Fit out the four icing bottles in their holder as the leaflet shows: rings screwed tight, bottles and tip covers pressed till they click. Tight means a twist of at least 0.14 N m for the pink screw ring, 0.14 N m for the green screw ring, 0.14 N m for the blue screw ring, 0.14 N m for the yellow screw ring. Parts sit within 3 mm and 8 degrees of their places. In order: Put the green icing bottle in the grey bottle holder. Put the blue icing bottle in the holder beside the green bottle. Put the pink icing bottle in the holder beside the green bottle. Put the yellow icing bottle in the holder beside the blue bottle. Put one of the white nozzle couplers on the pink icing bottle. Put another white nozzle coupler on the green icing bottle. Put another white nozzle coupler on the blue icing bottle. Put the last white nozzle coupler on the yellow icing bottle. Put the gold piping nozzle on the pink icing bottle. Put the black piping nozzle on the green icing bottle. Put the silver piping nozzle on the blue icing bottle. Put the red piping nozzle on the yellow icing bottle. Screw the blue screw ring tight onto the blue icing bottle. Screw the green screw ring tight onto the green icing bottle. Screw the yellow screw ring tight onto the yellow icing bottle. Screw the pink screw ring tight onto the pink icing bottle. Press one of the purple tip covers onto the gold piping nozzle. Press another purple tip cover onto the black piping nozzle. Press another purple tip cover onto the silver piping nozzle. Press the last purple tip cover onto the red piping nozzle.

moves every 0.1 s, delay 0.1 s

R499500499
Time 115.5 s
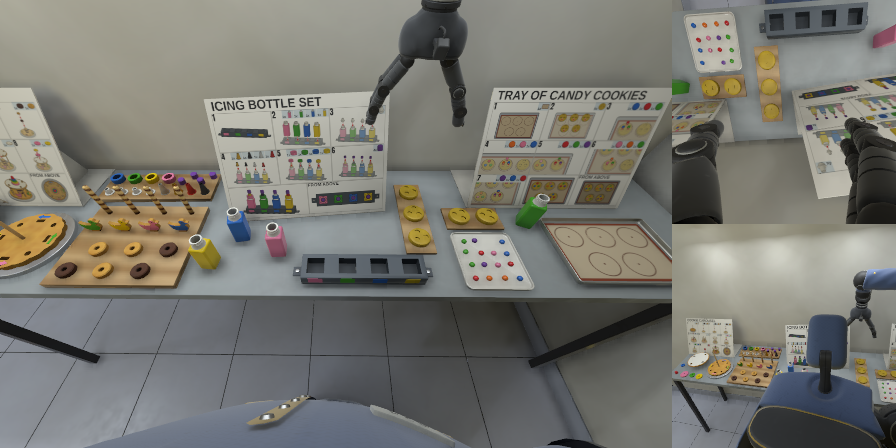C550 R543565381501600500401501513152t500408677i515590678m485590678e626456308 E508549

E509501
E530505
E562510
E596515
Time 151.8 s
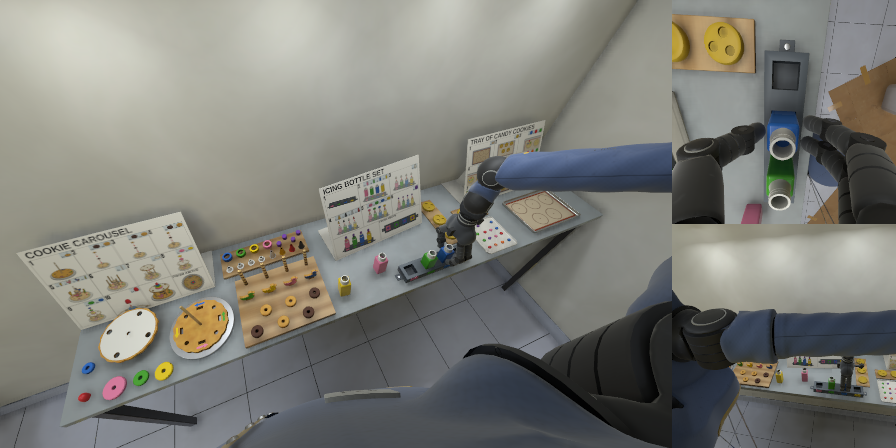C550 R604696382500600500536500407048t500464676i515534678m485534678e677551321 E485550

R495469498
R488461497
R472462495500499500500
R456467493e482491528
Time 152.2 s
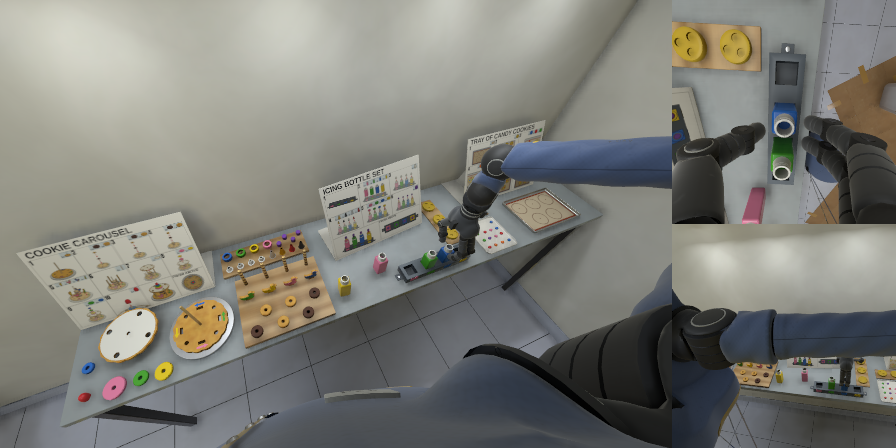C550 R600684382499600500536501407048t500464676i515535678m485535678e678549319 E485550

R446476492499498499500e474490541
R442484492499497499500e467493547
R441492492e463497549
R441497491500498500500e459499549
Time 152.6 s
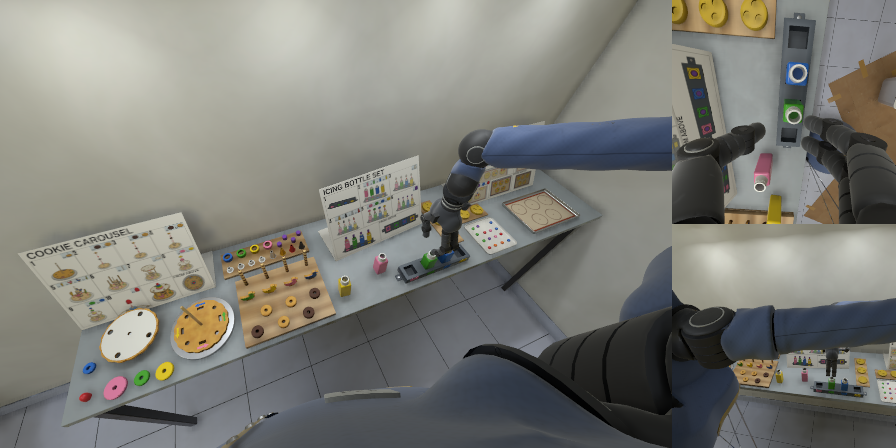C550 R575676378500600500539500408048t500464676i515535678m485535678e667547335 E485550

R441502490500497501500e457501548
R442506491500497501500e454504546
R447513492
R455519493500499500500
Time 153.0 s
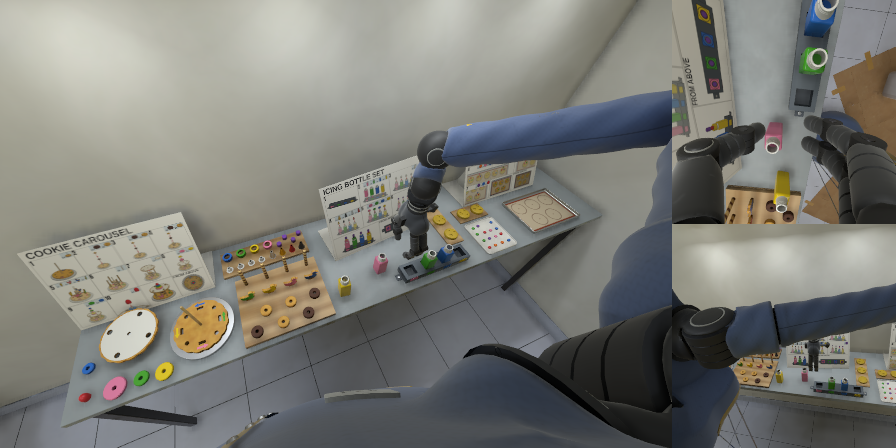C550 R553677375500600500542500409048t500464676i515535678m485535678e649547353 E485550

R472520495500499500500
R488517496
R498510498
hold
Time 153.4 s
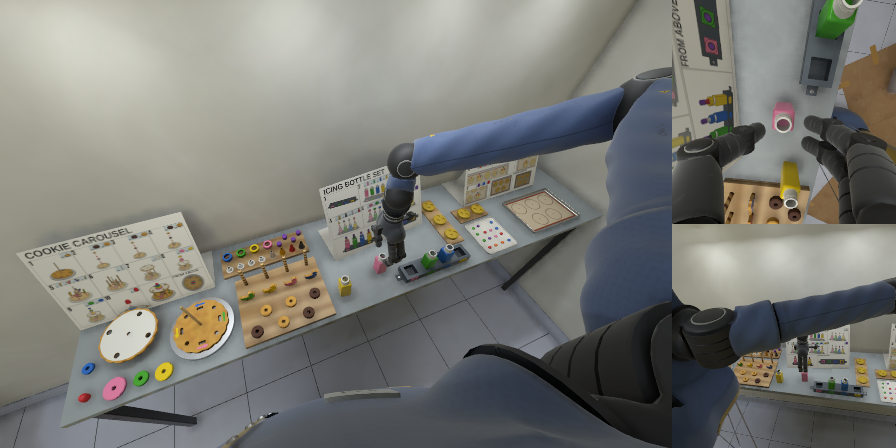C550 R543685373501600500543500410048t500464676i515535678m485535678e642552359 E485550

hold
hold
hold
hold
R501499500
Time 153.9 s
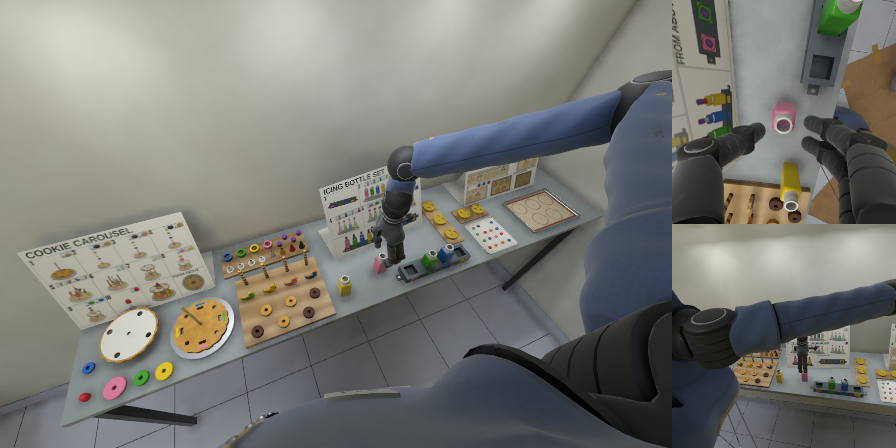C550 R543685374500600500543500410048t500464676i515535678m485535678e642552359 E485550

hold
R501500499
hold
hold
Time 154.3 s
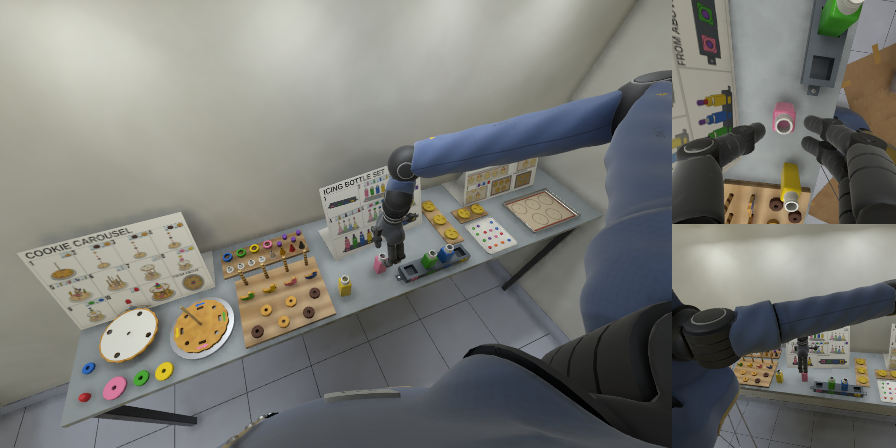C550 R543685374500600500543500410048t500464676i515535678m485535678e642552359 E485550

R501507499
R501515499500501500500
R501523499e491511506
R501528499
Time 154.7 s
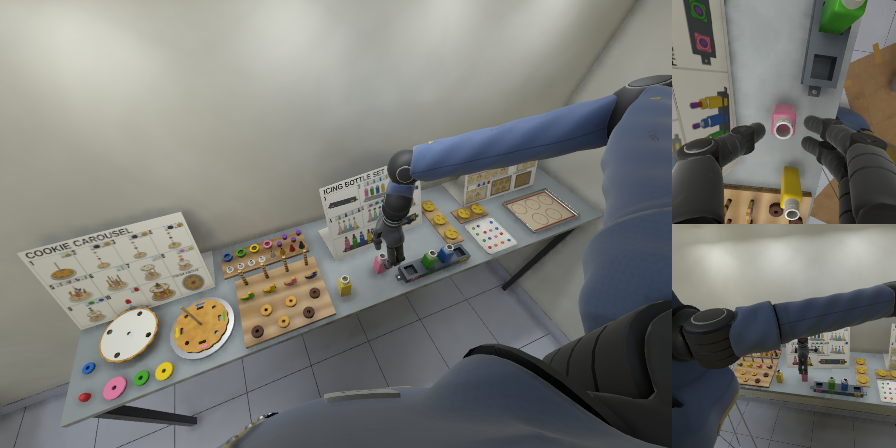C550 R543691374500600500542500409048t500464676i515535678m485535678e641555360 E485550

R500526499
R500519498t500503500i500496500m500496500
R500509499t500504500i500495500m500495500
R501503499i500495500m500495500
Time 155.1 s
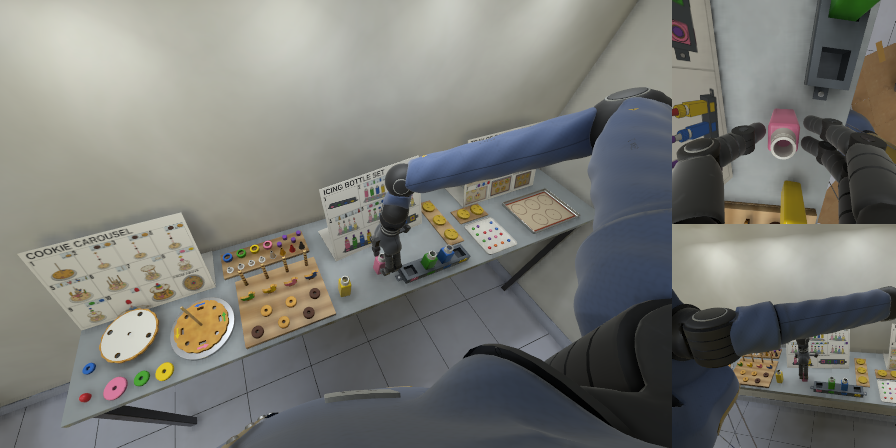C550 R543700373500600500542500409044t500466676i515532678m485532678e639560360 E485550

Rt500504500i500495500m500495500
Rt500504500i500495500m500495500
Ri500495500m500495500
Rt500499500i500495500m500495500
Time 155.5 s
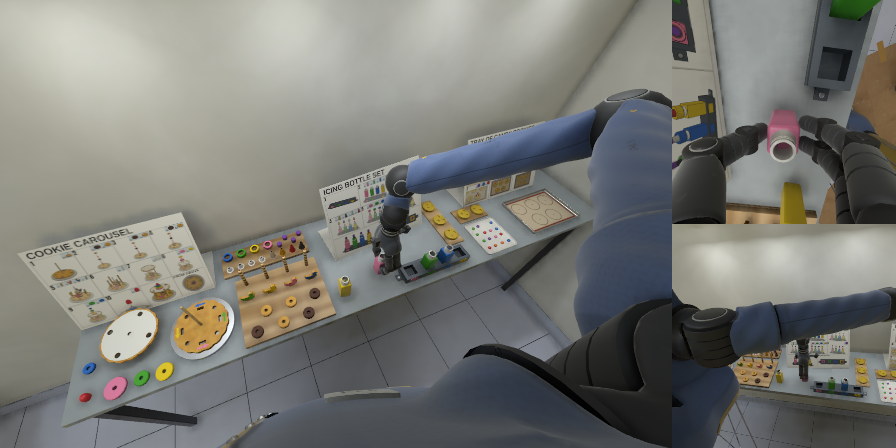C550 R543700374500600500542500409036t500469676i515528678m485528678e639560360 E485550

Rt500504499i500497499m500497499
Rt500513496i500491497m500491497
Rt500523493i500486495m500486495
Rt500524491i500484494m500484494
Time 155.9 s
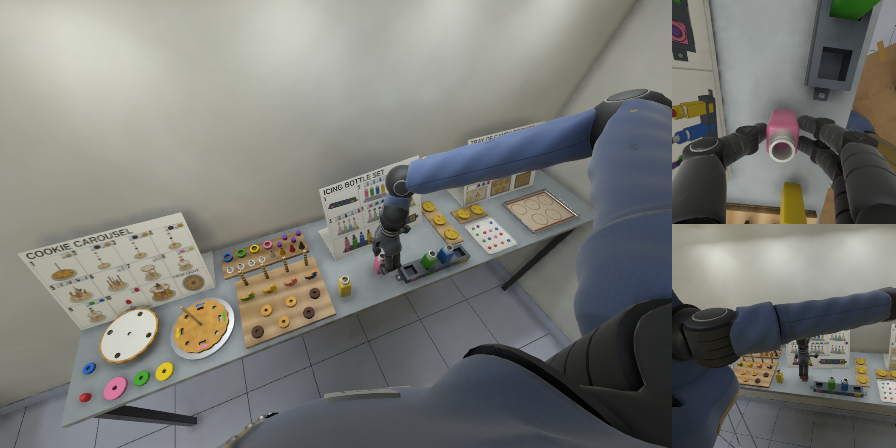C550 R543700374500600500542500409032t500471676i515526678m485526678e639560360 E485550

Ri500483494m500482494
Ri500482494
Rt500522492
hold
R500498499
R501493499
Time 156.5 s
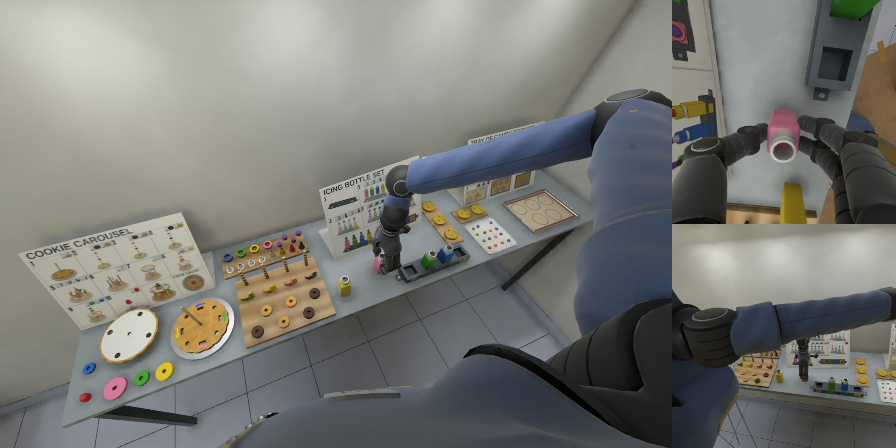C550 R543700374500600500542500409032t500472676i515526678m485526678e639560360 E485550

R503486498
R515480496500501500500
R529476494500502500500e523486483
R542476491500503500500e534485473
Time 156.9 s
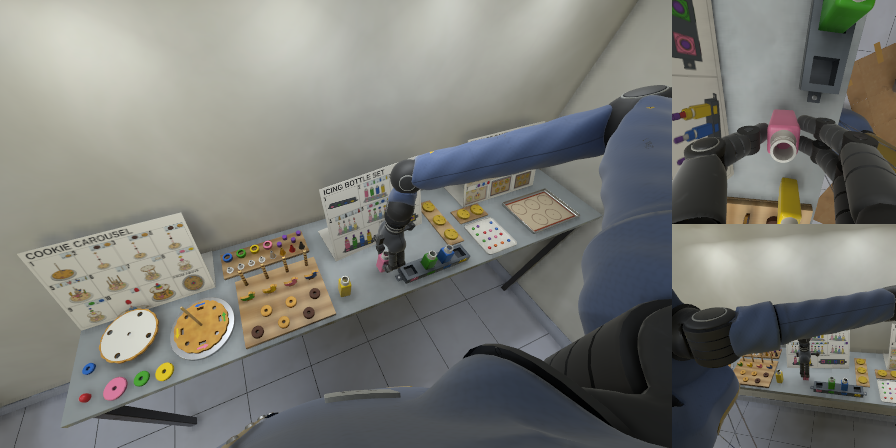C550 R550693373500600500541500409032t500472676i515526678m485526678e647555355 E485550

R548481490500503500500e540489466
R546490491499503500500e535493468
R538498493499502500500
R523505496
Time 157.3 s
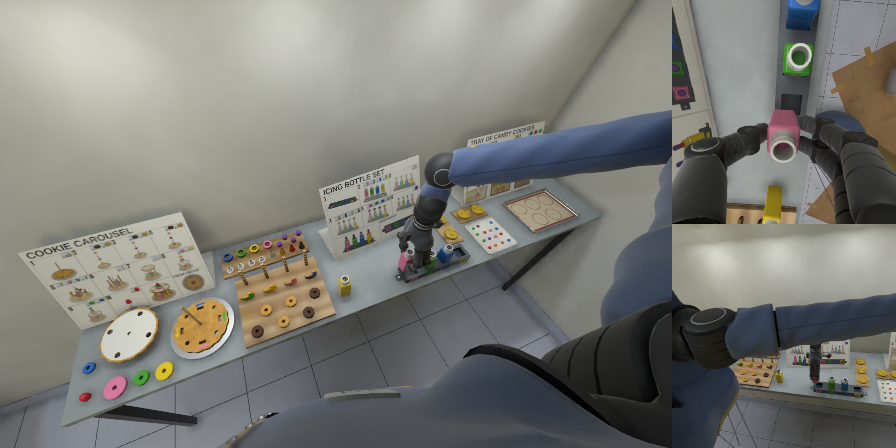C550 R569688370499600500537500407032t500472676i515526678m485526678e663551340 E485550

R510509497500501499500
R502507498
hold
hold
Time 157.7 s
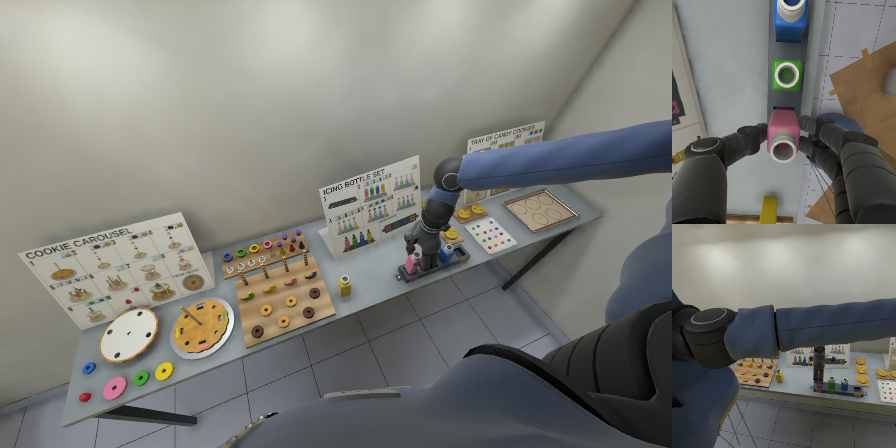C550 R571690369500600500536500407032t500472676i515526678m485526678e664553338 E485550

hold
hold
hold
R498499499
hold
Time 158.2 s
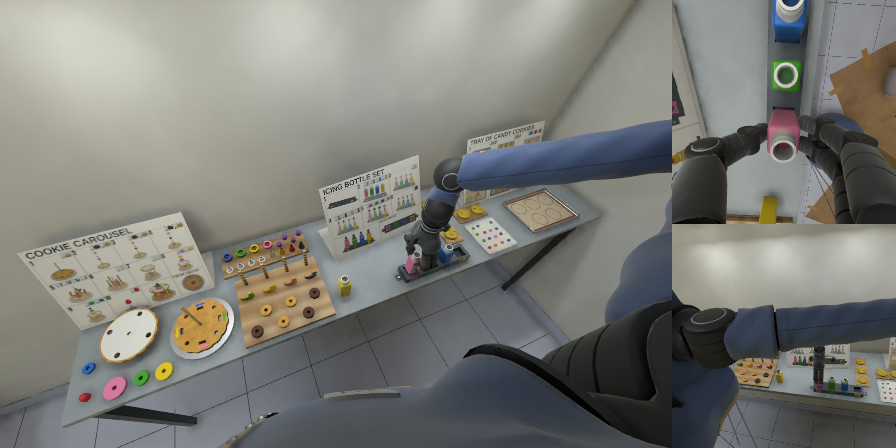C550 R570690369500600500536500407032t500472676i515526678m485526678e664552339 E485550

R499499499
hold
hold
R501504499
R502510499
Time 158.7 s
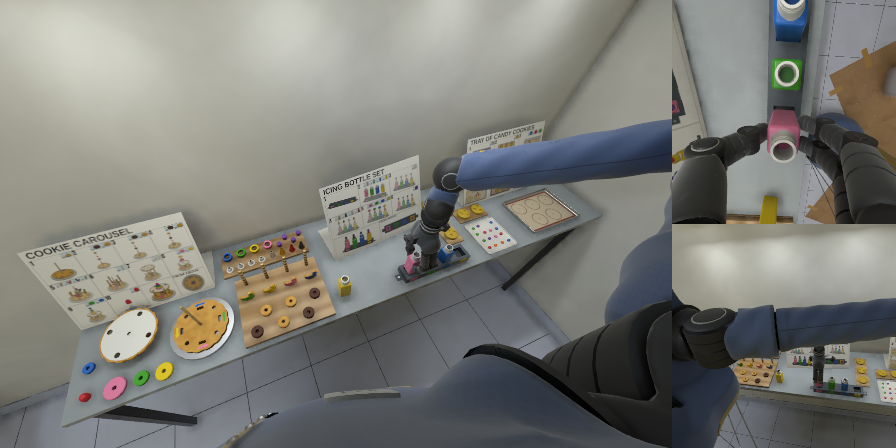C550 R570690369500600500536500407032t500472676i515526678m485526678e664553339 E485550

R502516499
R501518499
R500515499
R500511499
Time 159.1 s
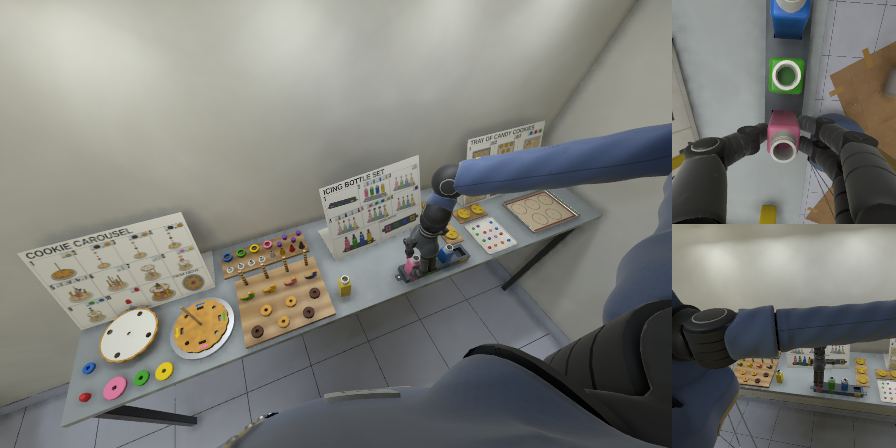C550 R571697369500600499536500407032t500472676i515526678m485526678e662556340 E485550

R500509499
R500511499
hold
hold
